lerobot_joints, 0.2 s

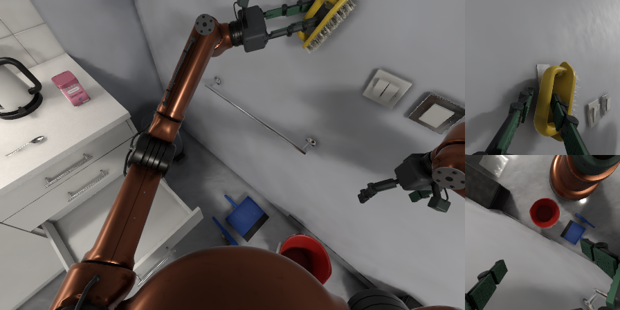R joints 127 121 -107 139 109 -92 41, 372 -450 518, 0 1 -100, -1 100 1, 138. L joints 88 13 -14 58 110 -50 110, 769 -213 831, 10 -98 19, -92 -16 -36, 37. Torso joints 309. Camera 143 -2 1119, 54 -1 -84, -2 -100 0
{"right_j1.pos": 127.0, "right_j2.pos": 121.0, "right_j3.pos": -107.0, "right_j4.pos": 139.3, "right_j5.pos": 108.6, "right_j6.pos": -92.4, "right_j7.pos": 40.8, "right_grip.pos": 100, "left_j1.pos": 87.6, "left_j2.pos": 13.0, "left_j3.pos": -13.8, "left_j4.pos": 57.9, "left_j5.pos": 109.9, "left_j6.pos": -50.5, "left_j7.pos": 109.7, "left_grip.pos": 27, "t1.pos": 309.5}

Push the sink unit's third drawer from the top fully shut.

{"right_j1.pos": 127.0, "right_j2.pos": 120.9, "right_j3.pos": -107.0, "right_j4.pos": 139.3, "right_j5.pos": 108.6, "right_j6.pos": -92.4, "right_j7.pos": 40.8, "right_grip.pos": 100, "left_j1.pos": 87.5, "left_j2.pos": 13.1, "left_j3.pos": -13.8, "left_j4.pos": 58.1, "left_j5.pos": 109.9, "left_j6.pos": -50.5, "left_j7.pos": 109.8, "left_grip.pos": 28, "t1.pos": 309.5}
